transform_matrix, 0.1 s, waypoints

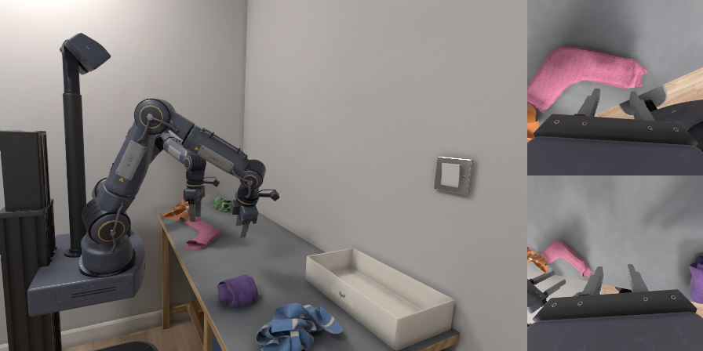R 458 -268 910, 4 47 -88, -8 -88 -47, 44. L 381 41 874, 1 2 -100, -55 -83 -2, 55. Base. Camera 87 -1167 1231, 44 89 -14, 90 -44 4
right matrix: 0.996 -0.075 0.043 0.458 -0.086 -0.880 0.467 -0.268 0.002 -0.469 -0.883 0.910; gripper: 0.044
left matrix: 0.833 -0.553 0.014 0.381 -0.554 -0.833 0.016 0.041 0.003 -0.021 -1.000 0.874; gripper: 0.055
base: 0.000 0.000 0.000

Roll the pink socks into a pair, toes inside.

right matrix: 0.995 -0.087 0.050 0.458 -0.100 -0.876 0.472 -0.268 0.002 -0.475 -0.880 0.910
left matrix: 0.808 -0.589 0.029 0.373 -0.589 -0.807 0.035 0.018 0.003 -0.045 -0.999 0.858
base: 0.000 0.001 0.000
